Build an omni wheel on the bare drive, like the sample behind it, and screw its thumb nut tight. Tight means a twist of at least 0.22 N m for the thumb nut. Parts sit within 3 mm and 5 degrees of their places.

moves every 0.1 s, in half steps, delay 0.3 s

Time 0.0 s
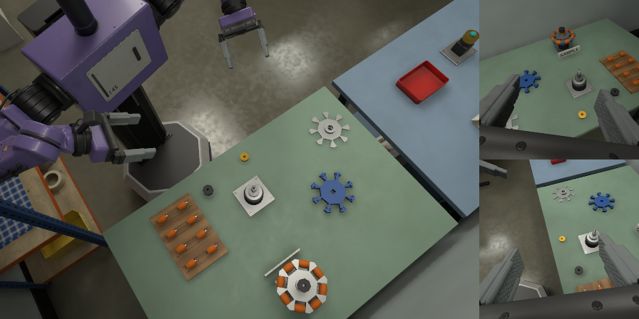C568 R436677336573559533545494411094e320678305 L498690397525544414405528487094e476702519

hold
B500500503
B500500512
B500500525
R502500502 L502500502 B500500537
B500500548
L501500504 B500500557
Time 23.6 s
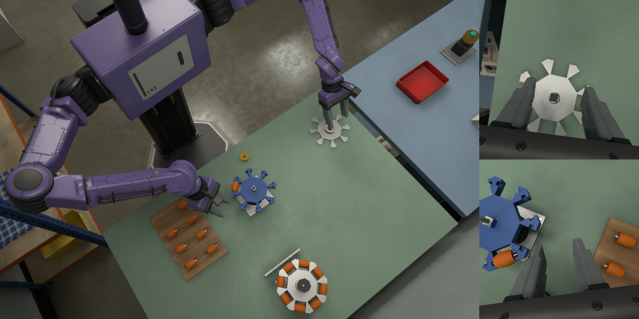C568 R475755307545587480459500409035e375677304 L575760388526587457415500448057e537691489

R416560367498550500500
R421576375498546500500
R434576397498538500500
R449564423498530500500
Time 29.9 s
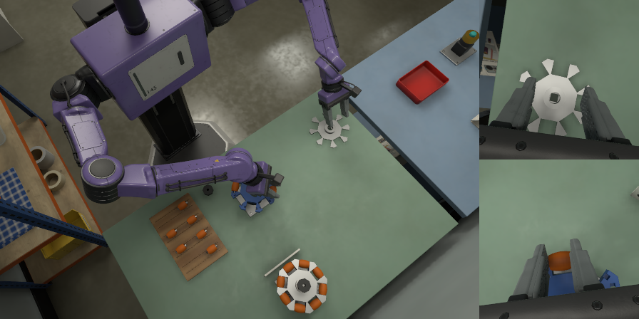C568 R519757324553584491483500402029e412683311 L575760388526587457415500448057e537691489

R500514500
R500514500
R500514500500500500510
R500510500500500500506
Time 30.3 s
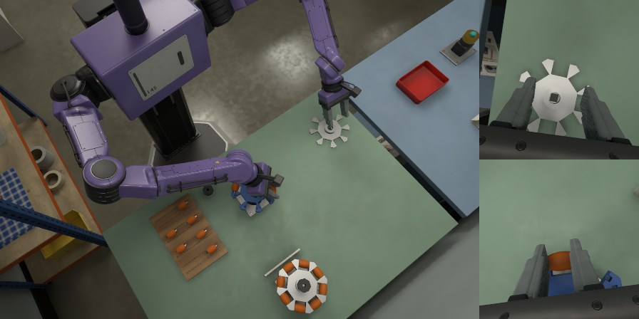C568 R519759324553584491483500401029e412684311 L575760388526587457415500448057e537691489

hold
hold
hold
hold
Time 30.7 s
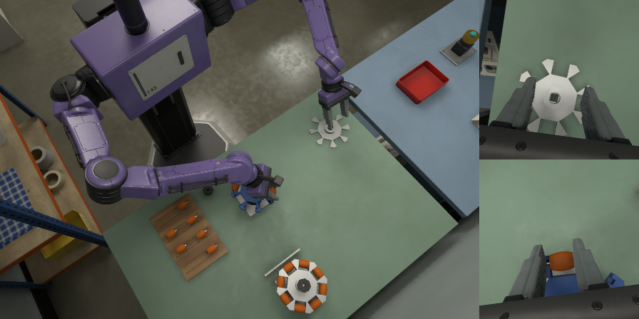C568 R519761324553584491483500401035e413685311 L575760388526587457415500448057e537691489

hold
R500478500
R496454500500502500500
R477430491500506500500
R450424482500512502500
R409442467501524504500
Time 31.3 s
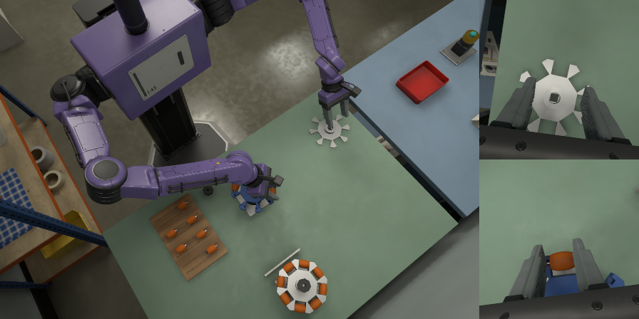C568 R519760324553584491483500401035e413685311 L575760388526587457415500448057e537691489

R375466452503532504500
R352488443503540504500
R340498440503542504500
R336500439503544506500
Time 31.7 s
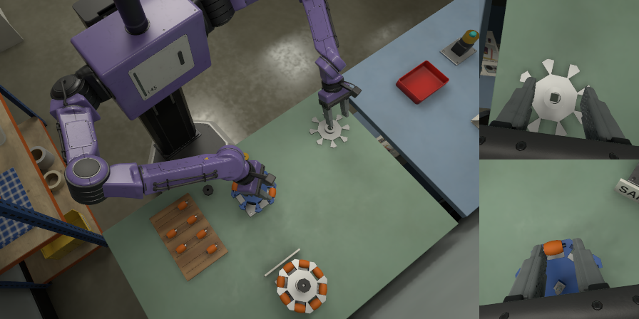C568 R510749320551585487475500403035e406678309 L575760388526587457415500448057e537691489

R334502441503544506500
R334508441503544506500
R336518441503544506500
R340542442503542506500
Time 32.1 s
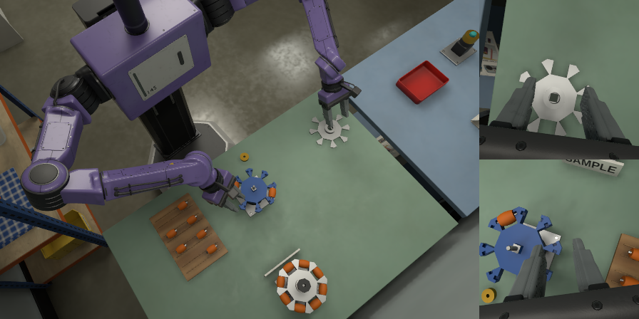C568 R485748310546586477454501411035e385674305 L575760388526587457415500448057e537691489

R346568445503540506500
R351592447503540506500
R359602452503538506500
R378594459503532504500
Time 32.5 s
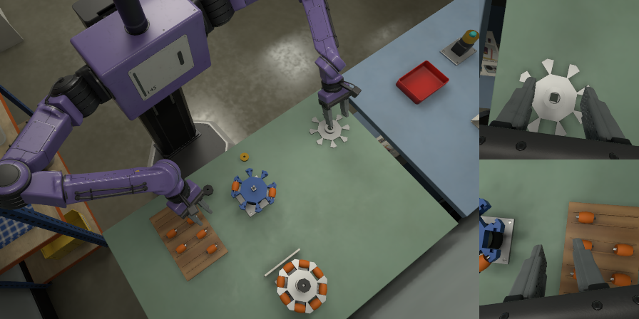C568 R460751301537588469435501424035e363675306 L575760388526586457415500448057e537691489

R403576470501524504500
R438548480502516502500
hold
R488510497500504502500
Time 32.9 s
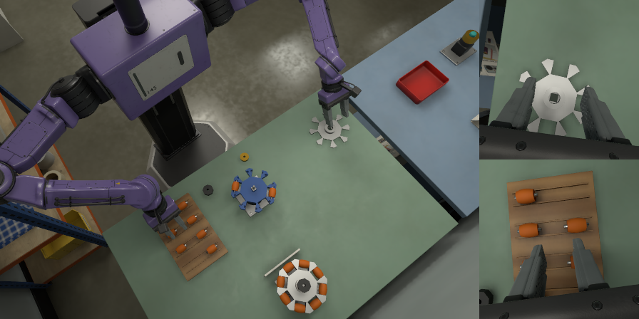C568 R438766293529589464421501438035e346684310 L575760388526587457415500448057e537691489

R496504500
hold
hold
R502502502500498500500
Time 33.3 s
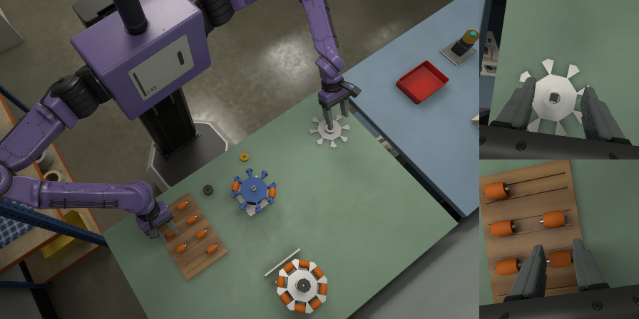C568 R433770291526589463418500442035e341688313 L575760388526587457415500448057e537691489

R504506502500494500500
R504516502
R504528502500494500500
R502532502
R502530502
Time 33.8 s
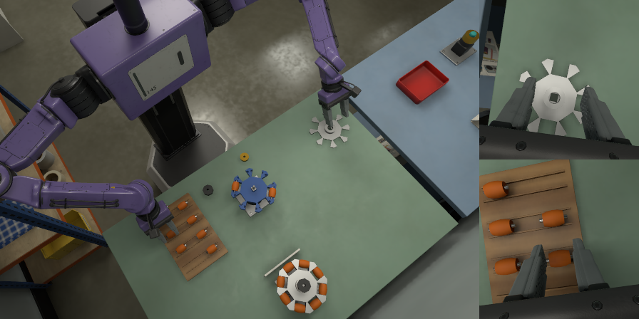C568 R433771291526589463419500442035e342688312 L575760388526587457415500448057e537691489

R500520500
hold
hold
R500502500500500500483
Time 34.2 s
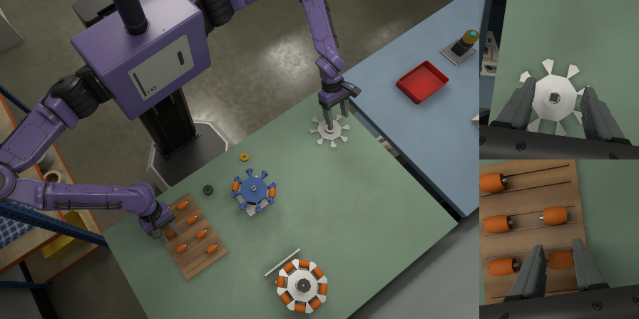C568 R433775292527589464420500440035e344688311 L575760388526587457415500448057e537691489

hold
hold
hold
hold
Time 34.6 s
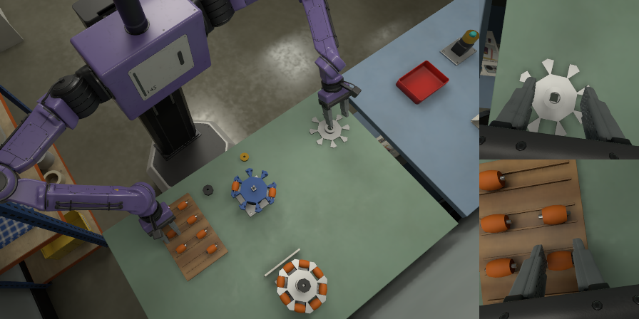C568 R433776292527589464420500440033e344688311 L575760388526586457415500448057e537691489

hold
R517480510500504500500
R535456523500512500500
R564424540498520500500e560464475
R582400554498528500500
R597388566498532500500
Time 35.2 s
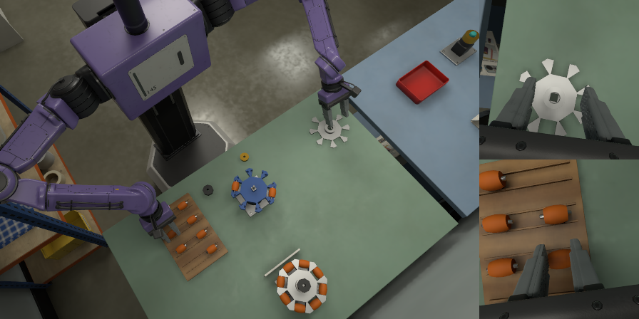C568 R434775292527589464420500440029e344688311 L575760388526587457415500448057e537691489

R604388571496534500500
R613412577496538500500
R621440583496542500500
R628468590498544500500
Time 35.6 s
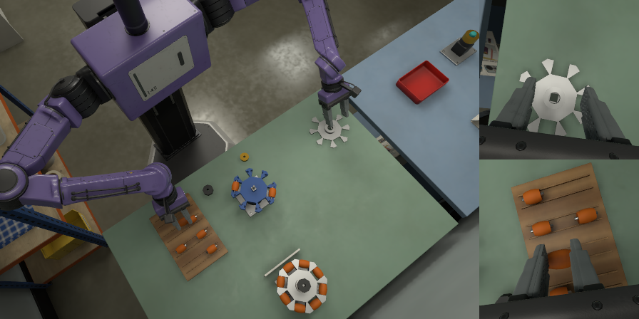C568 R447760301521589459412500453029e357681307 L575760388526587457415500448057e537692489

R632484593498544498500
R633494595496544498500
R633498595496542498500
R633500595496542498500
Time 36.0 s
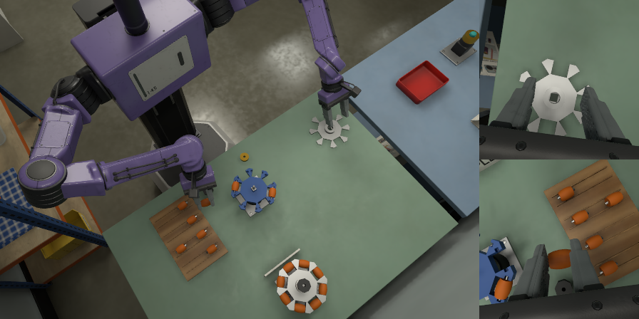C568 R466750313511588453403498475029e385671306 L575760388526587457415500448057e537692489

R629500595496542498500
R614500585496538498500
R594500570498532498500
R561510546498520498500
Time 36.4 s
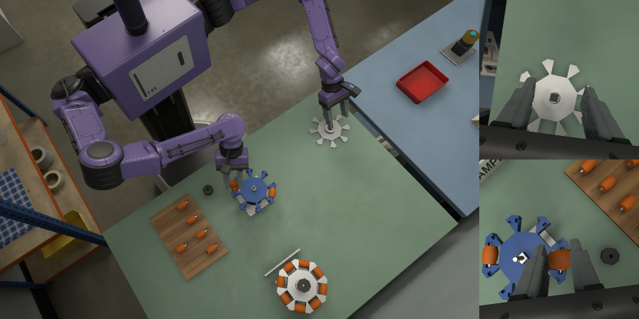C568 R488750328499587450400499500029e415672316 L575760388526587457415500448057e537692489

R534520522
R511532505
R504538499
R500530498
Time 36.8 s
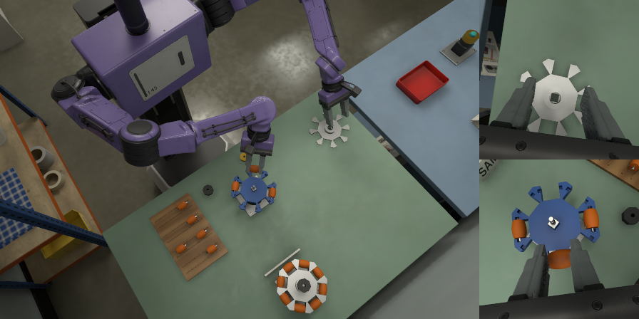C568 R502751339491586450401499517029e434677331 L575760388526587457415500448057e537692489

R500518498
hold
hold
hold
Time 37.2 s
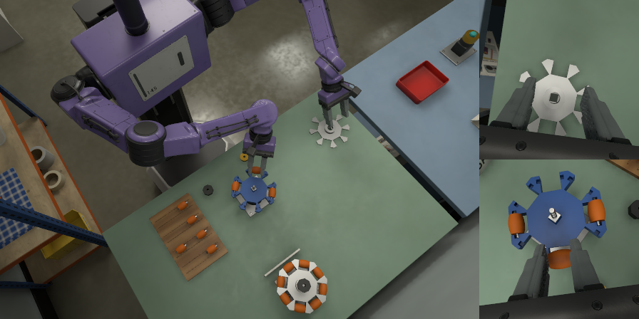C568 R503756339491586450401500517029e436681333 L575760388526587457415500448057e537692489

R500502500500502500500
R502504500500504500500
R502508502
R502512502500504500500
